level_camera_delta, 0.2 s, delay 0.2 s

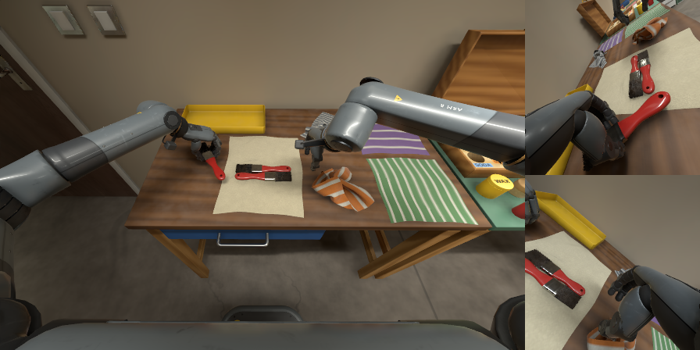R 148 439 406, 0 100 1, 0 -1 100, 46, tips 17 16 123, 26 79 125, 6 78 124, -15 78 121. L -190 519 496, 0 100 0, -87 0 -50, 31, tips 17 -20 124, 25 -67 125, 6 -67 124, -14 -66 121. Base. Head 0 52. Camera 1415, 0 79 62, 100 0 0

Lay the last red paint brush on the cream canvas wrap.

R506499496500500500501t500500500i500500500m500500500r500500500 L520496494500484500485t501486498i499508498m500504499r500502499 B500500500 E501500
